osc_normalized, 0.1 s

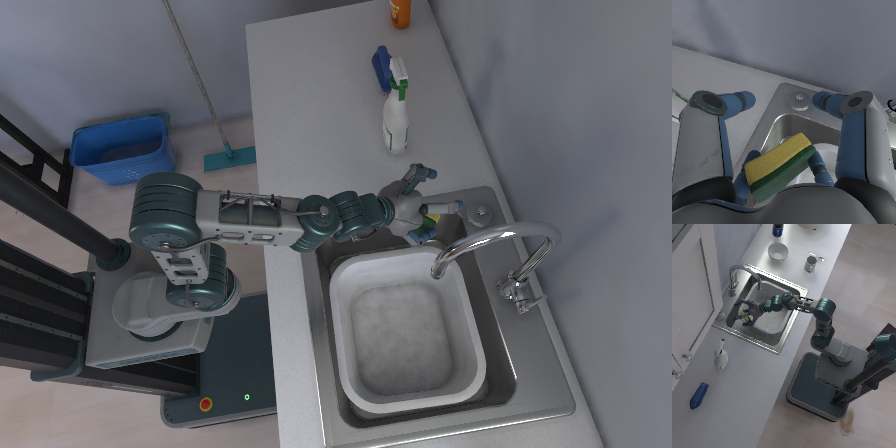R 729 77 1047, 72 30 -63, -15 -81 -56, 104, tips 0 -62 157, 62 0 158, 0 61 157, -62 0 157. Camera 535 -327 1845, -2 45 -90, 98 -15 -9

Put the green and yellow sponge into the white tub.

[-0.063, -0.099, -0.040, -0.022, 0.042, -0.082, -0.26, 0.000, 0.000, 0.000, 0.000, 0.000, 0.000, 0.000, 0.000, 0.000, 0.000, 0.000, 0.000]
